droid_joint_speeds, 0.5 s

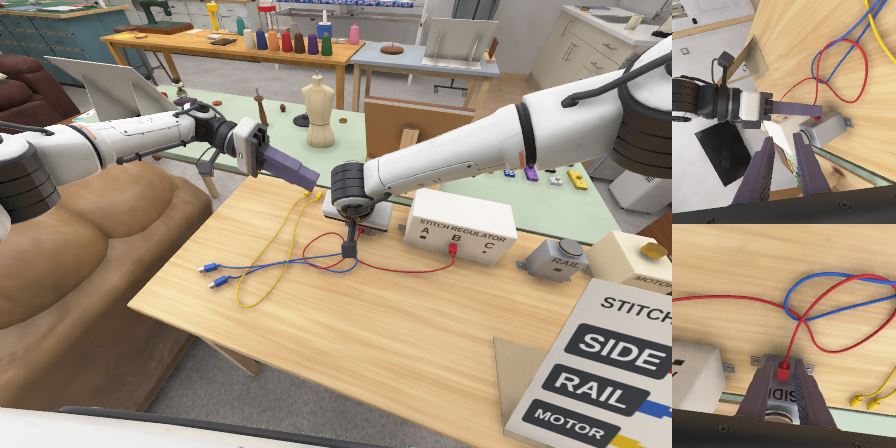R joints 106 1 -125 89 -104 61 -73, 547 -14 892, 47 -11 -88, 22 98 0, 28. L joints 88 34 -105 51 -12 80 154, 562 107 1018, -16 -91 -39, 31 33 -89, 27. Torso joints 380. Base. Head 6 48. Camera 149 8 1347, 66 7 -74, 11 -99 0

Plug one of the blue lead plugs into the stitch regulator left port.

[0.25, 0.10, 0.15, 0.19, 0.24, 0.10, -0.13, 0.78, 0.45, 0.53, -0.24, 0.70, -0.60, 0.01, -0.08, 0.79, -0.001, 0.000, 0.000, 0.000, 0.00, 0.00]
